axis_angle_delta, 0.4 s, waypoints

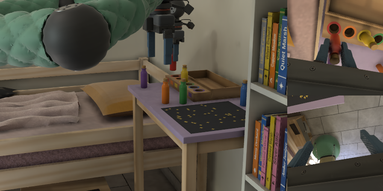R 664 -330 1016, 0 0 -100, 0 -100 0, 110. L 949 197 897, -1 0 -100, -6 -100 0, 26. Base. Camera 194 -1469 1249, 33 90 -27, 94 -35 -1

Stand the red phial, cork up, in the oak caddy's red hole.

right position: -0.1 0.0 0.1; rotation: -0.53 -0.84 0.10 0.1
left position: 1.5 0.5 -1.1; rotation: 0.40 -0.92 0.03 0.4; gripper: 1.7
base: 0.0 0.0 0.0
